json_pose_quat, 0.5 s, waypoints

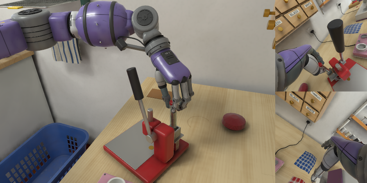R 494 60 343, 0 0 -100, 100 0 0, 96, tips 15 -12 123, 21 106 124, 4 106 125, -13 107 122. L 528 525 162, 10 -7 -99, -83 55 -12, 10, tips 14 -34 125, 21 -59 125, 4 -59 126, -12 -53 122. Camera 640 95 472, -37 77 -52, 91 40 -6
{"right": {"position": [0.494, 0.060, 0.343], "rotation": [0.000, -0.707, -0.707, 0.000], "gripper": 0.096, "thumb": [0.015, -0.012, 0.123], "index": [0.021, 0.106, 0.124], "middle": [0.004, 0.106, 0.125], "ring": [-0.013, 0.107, 0.122]}, "left": {"position": [0.528, 0.525, 0.162], "rotation": [0.029, -0.471, 0.880, -0.053], "gripper": 0.010, "thumb": [0.014, -0.034, 0.125], "index": [0.021, -0.059, 0.125], "middle": [0.004, -0.059, 0.126], "ring": [-0.012, -0.053, 0.122]}}

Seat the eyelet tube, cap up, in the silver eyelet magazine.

{"right": {"position": [0.493, 0.060, 0.343]}, "left": {"position": [0.529, 0.525, 0.157], "gripper": 0.000, "thumb": [0.014, -0.043, 0.122], "index": [0.021, -0.054, 0.124], "middle": [0.004, -0.054, 0.124]}}
